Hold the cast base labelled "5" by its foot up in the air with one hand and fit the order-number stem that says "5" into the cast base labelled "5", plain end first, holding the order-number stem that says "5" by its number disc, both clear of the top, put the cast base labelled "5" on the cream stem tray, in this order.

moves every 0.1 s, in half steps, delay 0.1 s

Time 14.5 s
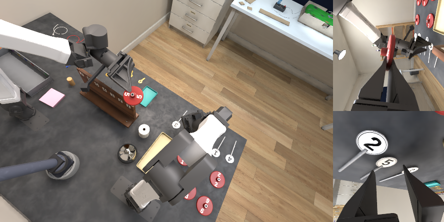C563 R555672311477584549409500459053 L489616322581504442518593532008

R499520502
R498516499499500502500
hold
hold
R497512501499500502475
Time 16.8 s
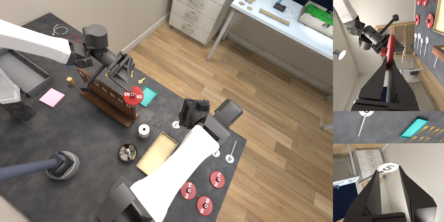C563 R535628312481558579403477493039 L489616322581504442518593532008

R410390492526518535500
R406390490525516538500
R401394491523512544500
R401402491517506548500
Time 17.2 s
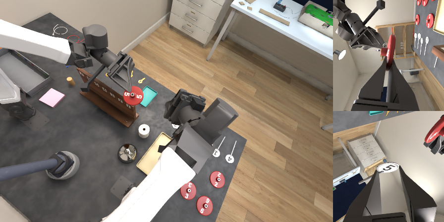C563 R519610311479541589410457499039 L489616322581504442518593532008

R408412489511502553500
R419426490503498558500
R420432491495494562500
R426440493488490564500
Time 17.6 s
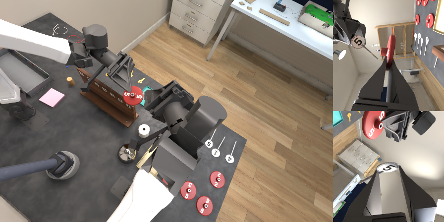C563 R500593309466527590437423499039 L489616322581504442518593532008

R432448495481488565500
R444458497475486565500
R453466501469484563500
R465472503470484555500
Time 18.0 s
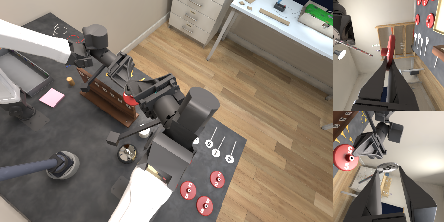C563 R490586308450522583472404508039 L489616322581504442518593532008

R474478501474488544500
R485484501481492529500
R489488500488494517500
hold
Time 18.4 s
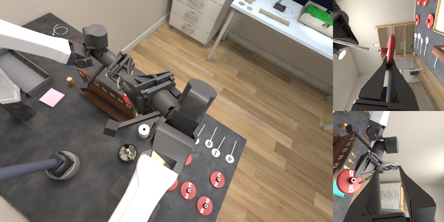C563 R485583309438521576498403524039 L489616322581504442518593532008

R497496501499498504500
R498496499
hold
R498500499
R499504502499498504500
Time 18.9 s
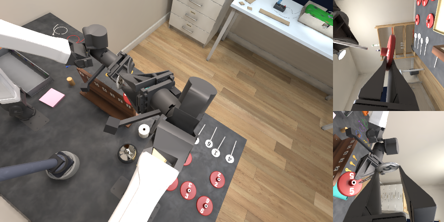C563 R485583309437520575499403525039 L489616322581504442518593532008

R501508504497496508500
R503514510496496511500
R505520510495496513500
R505518510496496511500
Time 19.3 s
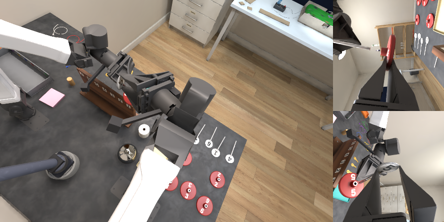C563 R486585310435519574503404528039 L489616322581504442518593532008

R504512508497496509500
R502506505
hold
hold
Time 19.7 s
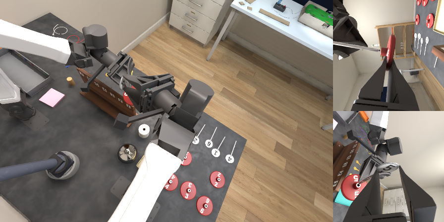C563 R486588311433517572508405530039 L489616322581504442518593532008

hold
R504498499
R506498500
R506498500502500501500
R504496499
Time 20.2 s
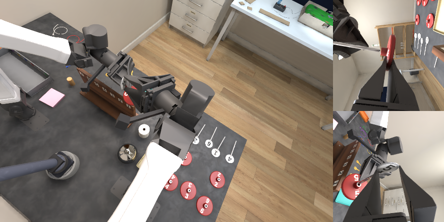C563 R487588312433517573508405530039 L489616322581504442518593532008

hold
R501498498
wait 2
R499500497
R499504497
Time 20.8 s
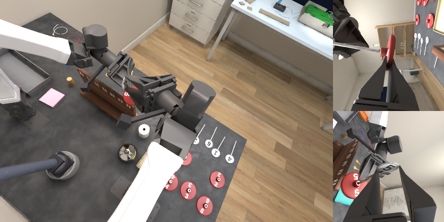C563 R488588312433517573508405530039 L489616322581504442518593532008

R501506498
R500506500
R500504500
R502504501
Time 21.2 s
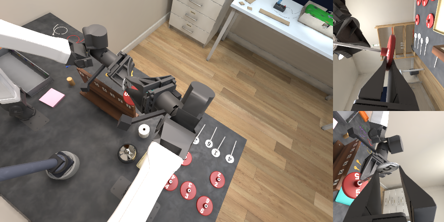C563 R488589312433517573508405530039 L489616322581504442518593532008

hold
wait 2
R500502500
R502506501
R503510503
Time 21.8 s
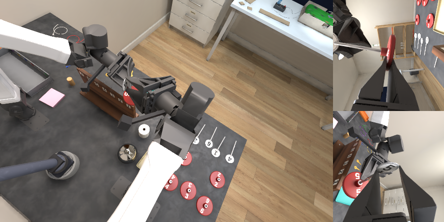C563 R488590312433517573508405529039 L489616322581504442518593532008

R501512504
R502516505
R502516505
R502514505
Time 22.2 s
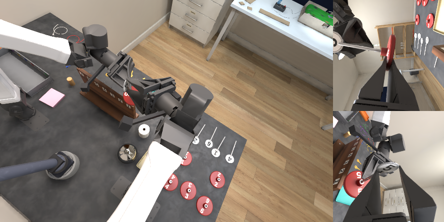C563 R488592312433516572508405529039 L489616322581504442518593532008

R502512505
R503512503
hold
hold
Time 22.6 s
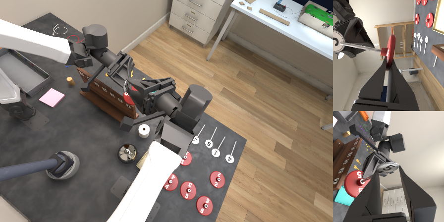C563 R488593313433516573508404528039 L489616322582504442517593531008

R501512504496500501518
hold
R503510503
hold
R501504503498502499518
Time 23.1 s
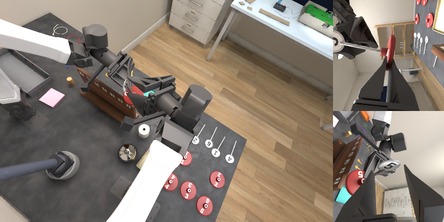C563 R488594313433516572508405529057 L489616322582504442517593531008

R501506503496504501500
R504508501489506500500
R508508501481510500500
R509510503471514498500
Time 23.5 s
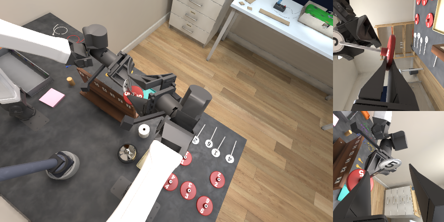C563 R489595313435520573509406534075 L489616322582504442517593531008

R509516505463520496500
R508526507455524497500
R502532507448526497500
R498538512444528495500
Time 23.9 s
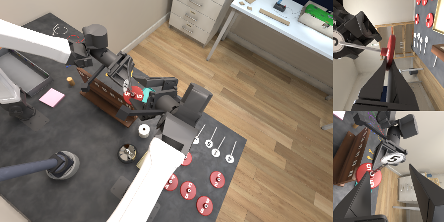C563 R490598314444537574513415552075 L489616322582504442517593531008

R495542513440530496500
R495544513440530496500
R494542511442530497500
R495538509446528496500
